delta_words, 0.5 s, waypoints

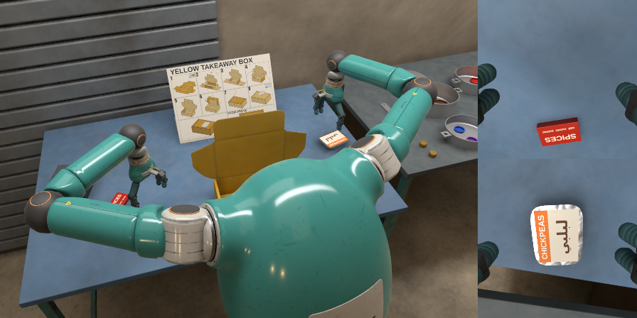R 310 887 1178, 0 100 0, -49 0 87, 100, tips 0 -59 145, 12 58 147, -12 58 147. L -307 902 824, 1 100 0, -52 0 -85, 100, tips 0 59 146, 12 -58 147, -12 -58 147. Base. Camera 1029, -2 68 74, 100 3 0

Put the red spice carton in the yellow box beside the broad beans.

R right 0 open 1t500500500i500500500m500500500 L left 130 down 68 away 68 ccw 15 tipleft 1 open 1t500500500i500499500m500500500 B500500500
